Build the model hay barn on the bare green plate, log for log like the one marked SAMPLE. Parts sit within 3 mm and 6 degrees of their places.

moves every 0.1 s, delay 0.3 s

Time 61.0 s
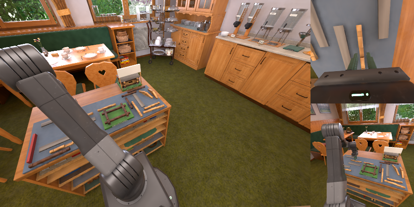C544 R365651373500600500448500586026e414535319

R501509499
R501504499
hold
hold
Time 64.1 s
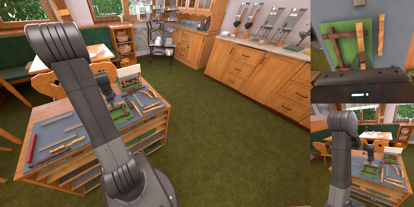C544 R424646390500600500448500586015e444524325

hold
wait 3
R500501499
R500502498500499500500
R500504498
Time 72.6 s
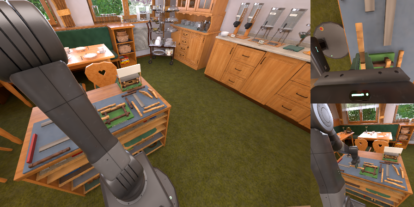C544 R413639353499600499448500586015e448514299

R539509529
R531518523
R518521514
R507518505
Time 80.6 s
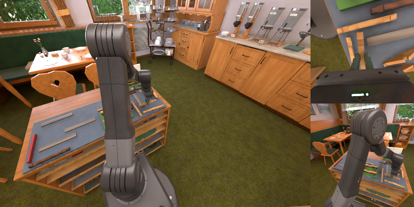C544 R484646399501600500466500594015e469523332

R469494487500518500500
R470494486500518500500
R470495486500519500500
R469494487500519501500
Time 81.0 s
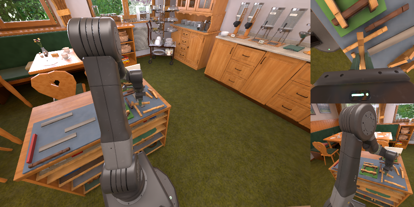C544 R471643394501600500493500600015e463520325

R469494487500518501500
R470494487500518500500
R470495486500518500500
R470494487500518501500
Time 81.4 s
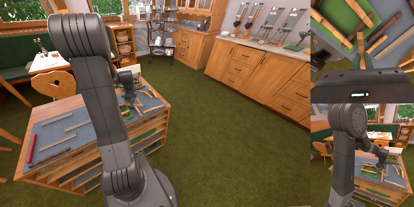C544 R458641388500600500521500598015e459518320

R470494487500518501500
R470494487500519500500
R470495487500519500500
R470495487500518501500
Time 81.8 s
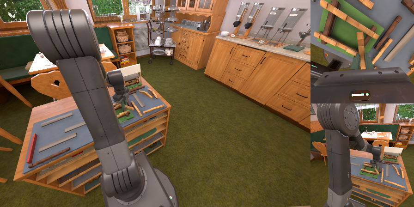C544 R445639383500600500546500589015e455517315

R470496487500518501500
R469498486500518500500
R469501486500518500500
R471509487500515501500
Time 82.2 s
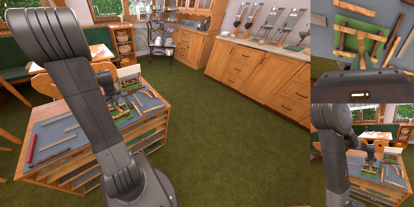C544 R432637378500600500568500573015e451516311

R474517489500511501500
R484519493499506500500
R494516497
R500509499
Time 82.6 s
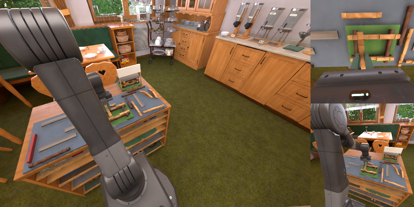C544 R419639372500600500584500555015e445518311

hold
hold
hold
hold
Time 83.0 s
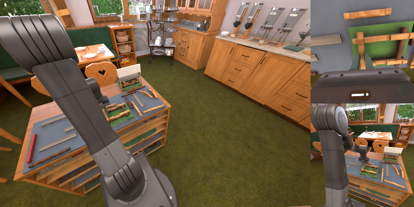C544 R416645371501600499586500552015e442519313

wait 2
R500501500501500501500
R500503500
R501505499
R501505499
R500504500
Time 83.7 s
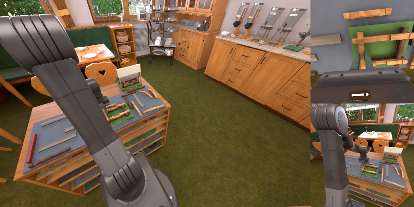C544 R416645371500600500586500552015e442519313

R500503500
hold
hold
R501501499500500500511
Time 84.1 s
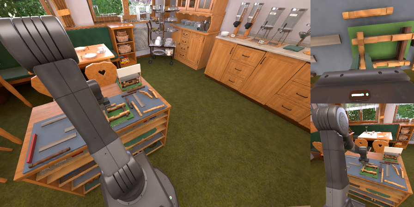C544 R416647371500600500586500552015e441520315

hold
hold
hold
hold
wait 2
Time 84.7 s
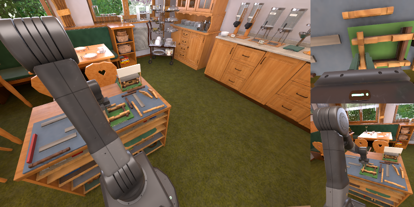C544 R416648371500600500586500552026e441520315

hold
R500487500
R499476502501502500500
R498475506501508500500
R496483511500515500500
R495490514500518500500
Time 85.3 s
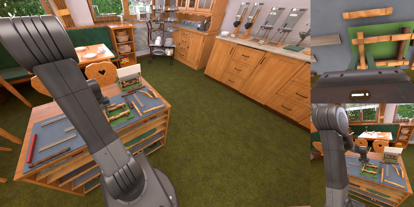C544 R416643372500600500586500551026e443519312

R496495512500519500500
R496497511500519500500
R496498512500519500500
R496499512500519500500
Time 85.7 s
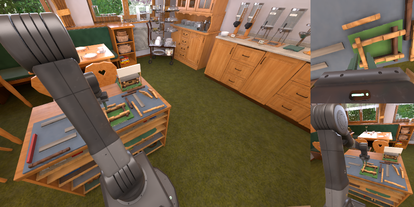C544 R414638377500600500596500528026e444519313

R496499512500519500500
R496499512500519500500
R496500512500519500500
R496501512501519501500
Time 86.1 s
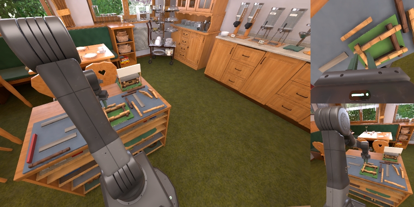C544 R412637382500600500600500500026e442521316

R496501511501519500500
R496501511500519500500
R496502511500519500500
R496502512500519500500
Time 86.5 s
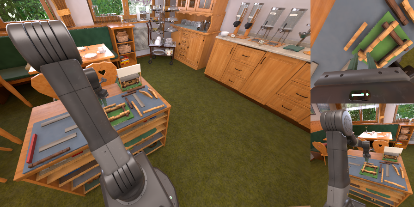C544 R410638388500600500596500472026e440523320

R496503511500519500500
R496504511500519500500
R497505510501519500500
R497507510501519500500
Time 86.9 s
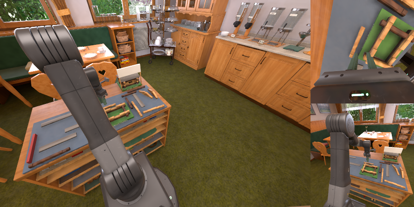C544 R408639393501600500584499446026e438526324

R497508509500518501500
R497510507500517501500
R498511505500515500500
R499513503500510500500
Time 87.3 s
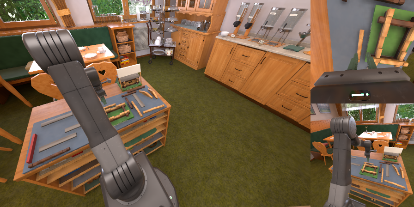C544 R407642397500600500565500424026e435529329

R500513502501505500500
R500508500501502500500
hold
hold
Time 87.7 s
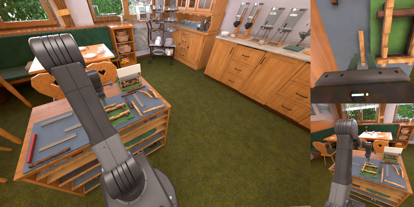C544 R406648399500600500552500415026e433532332

hold
R501506499
R501513498
R501517498
R501517499500501500500
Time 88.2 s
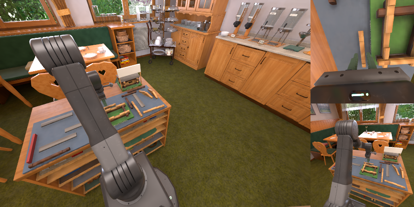C544 R406650399500600500552500415026e433532332

R501514499
R501509499
R500504499
hold
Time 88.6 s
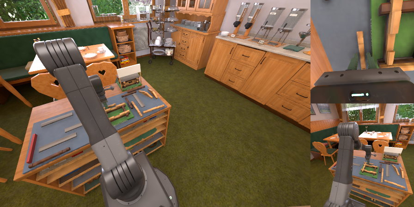C544 R406657399501600500551500414026e431535335

hold
R501499500500500501483
hold
R501499500500500500500
